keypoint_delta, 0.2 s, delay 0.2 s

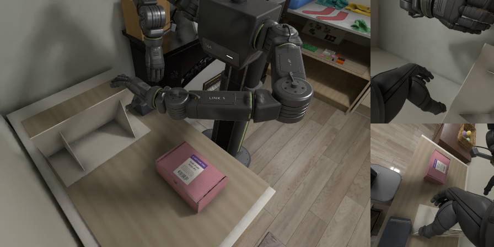R -104 495 739, -24 86 45, 27 50 -82, 62, tips 13 2 104, 17 76 105, 3 77 105, -10 77 102, -23 78 91. L -187 460 543, -79 61 11, 43 67 -61, 62, tips 13 -2 105, 18 -76 105, 4 -77 105, -11 -77 102, -24 -78 91. Base. Camera 824, 1 73 68, 100 -2 0

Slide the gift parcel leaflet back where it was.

R502500502507502499501498505i500500500m500500500r500500500l500500500 L505500498497496506503500501t500500500i500500500m500500500r500500500l500500500 B500500500
